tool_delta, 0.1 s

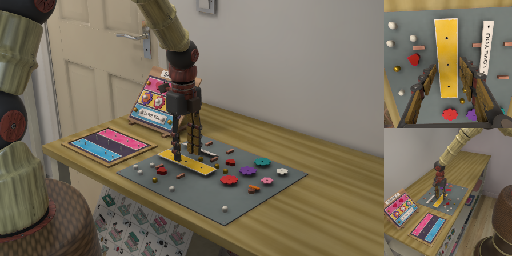R -37 671 1426, 0 100 1, 70 0 72, 51. Base. Camera 716, -1 39 92, 100 3 0

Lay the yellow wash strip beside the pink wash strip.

R499499511500500500500 B500500500
